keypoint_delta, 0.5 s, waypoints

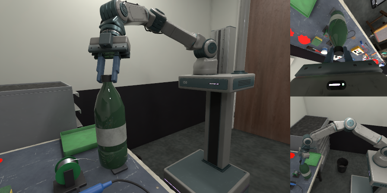R -106 14 392, -6 89 -44, 99 1 -11, 30. Camera 1028, -1 18 98, 100 4 0

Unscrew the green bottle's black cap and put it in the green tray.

R479507497554503491532501524
